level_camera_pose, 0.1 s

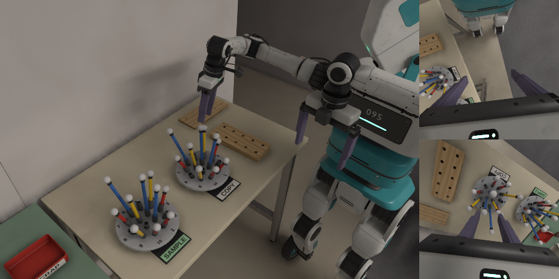R -20 716 969, -18 98 -8, -38 -15 -91, 52. L 305 632 682, 0 100 0, 66 0 -75, 128. Base. Camera 988, 0 65 76, 100 0 0
R495679492482598492462485409052 L576658421500600500566500425128 B500500500

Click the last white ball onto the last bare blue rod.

R502676482482598493462486409080 L576658420
